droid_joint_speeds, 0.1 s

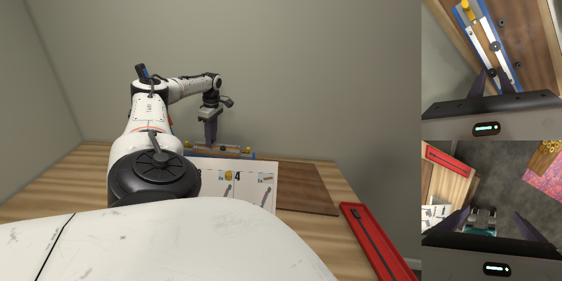R joints 126 14 -84 68 -61 116 -118, 435 -72 460, 0 0 -100, 0 -100 0, 128. L joints 75 99 -84 54 97 -84 95, 215 779 122, 0 1 -100, -64 -77 0, 35. Torso joints 394. Base. Head 80 32. Camera 86 88 564, 15 83 -53, 98 -18 0

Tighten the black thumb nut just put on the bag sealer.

[0.00, 0.00, 0.00, 0.00, 0.00, 0.00, 0.00, 0.00, -0.10, 0.05, 0.03, 0.04, 0.11, 0.08, 2.08, 0.73, 0.000, 0.000, 0.000, 0.00, 0.00, 0.00]
